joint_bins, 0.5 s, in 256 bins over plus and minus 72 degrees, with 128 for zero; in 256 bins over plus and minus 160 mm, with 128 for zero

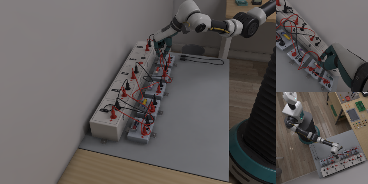R joints 67 4 48 -20 -81 31, 705 -338 989, -3 -4 -100, 80 -61 0, 1, tips 16 35 124, 16 57 126, 6 45 63, -10 43 56, -22 41 51. Torso joints 314. Base. Camera 1333 447 1576, -42 -66 -63, -84 55 -2

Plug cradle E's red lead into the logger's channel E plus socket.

130 152 119 182 161 142 0 128 129 127 128 128 127 128 128 128 128 128 128 128 128 128 128 128 128 128
